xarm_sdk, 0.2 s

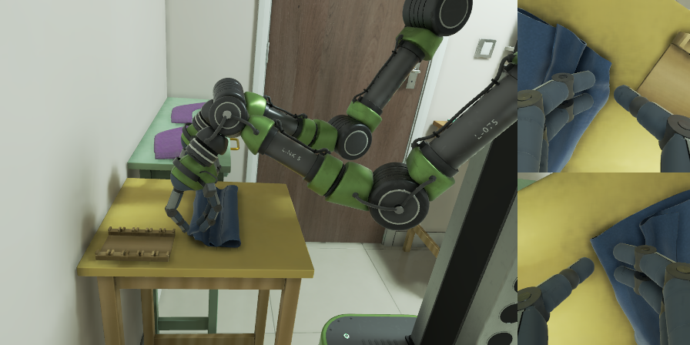R 651 -115 39, 0 0 -100, -96 27 0, 18, tips 0 -18 146, 12 17 147, -12 17 146. L 643 86 38, 0 0 -100, 92 39 0, 18, tips 0 18 145, 12 -16 147, -12 -17 147. Base. Camera 580 752 465, -9 -91 -41, -100 6 8
right.set_servo_cartesian([651.1, -115.2, 39.2, -179.9, -0.2, -105.7])
right.set_gripper_position(119)
right.move_thumb(0.0, -17.7, 145.6)
right.move_index(11.5, 17.4, 147.0)
right.move_middle(-11.5, 16.8, 146.3)
left.set_servo_cartesian([643.2, 85.8, 38.5, -179.8, 0.1, 112.8])
left.set_gripper_position(120)
left.move_thumb(0.0, 18.3, 145.2)
left.move_index(11.5, -16.5, 146.6)
left.move_middle(-11.5, -16.8, 146.6)
base.move(0.0, 0.0, 0.0)

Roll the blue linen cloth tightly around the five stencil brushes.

right.set_servo_cartesian([650.8, -114.8, 34.8, -179.8, -0.1, -105.7])
right.set_gripper_position(123)
right.move_thumb(0.0, -17.8, 145.7)
right.move_index(11.5, 17.6, 146.8)
right.move_middle(-11.5, 17.6, 146.9)
left.set_servo_cartesian([642.9, 85.6, 34.1, -179.9, 0.1, 112.7])
left.set_gripper_position(122)
left.move_thumb(0.0, 18.0, 145.5)
left.move_index(11.5, -16.8, 146.8)
left.move_middle(-11.5, -17.3, 146.8)
base.move(0.1, 0.0, 0.0)
